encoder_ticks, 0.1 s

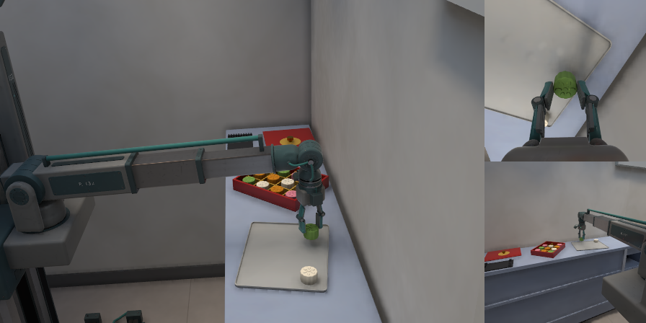R joints 5 94 177 177 0 -94 66, 859 -78 73, 0 0 -100, 95 32 0, 42. Torso joints 600. Base. Camera 671 -1398 938, 0 90 -44, 100 -3 -6
2110,3120,177,177,2047,978,2794,42,600,0,0,2048

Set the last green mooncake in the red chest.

2058,3140,178,178,2047,958,2845,41,600,0,0,2048
